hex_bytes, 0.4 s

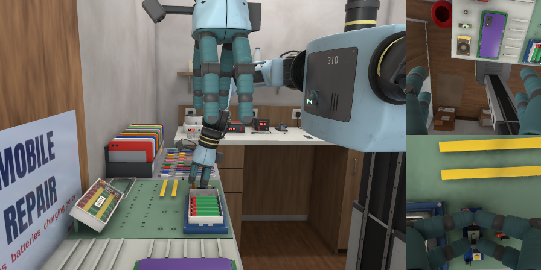R -19 329 830, -26 97 1, 0 -1 100, 0, tips 18 -6 108, 19 7 108, -19 11 109, -19 -11 109. L 20 37 372, 0 100 0, -12 0 99, 112, tips 19 66 131, 19 -66 131, -19 -66 131, -19 66 131. Base. Camera 351, 0 20 98, 100 -1 0

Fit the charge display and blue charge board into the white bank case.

83F7796CD80C80F802FFF800800800800800800800800800800800800800800800800800800000800800800800800800800800800800800800800800800
